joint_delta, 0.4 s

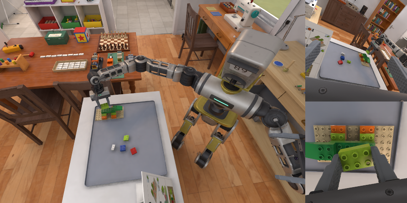R joints 93 77 -91 58 -80 89 -77, 422 -587 113, 9 15 -98, 85 -52 0, 46. L joints 37 49 27 131 -68 78 20, 329 213 431, 49 -87 -7, -81 -49 32, 110. Torso joints 354. Base. Camera 676 -11 869, -49 -36 -79, -61 79 2

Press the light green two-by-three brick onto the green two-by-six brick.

R467405498306513467523490 L499500501500500500500500 B500500500
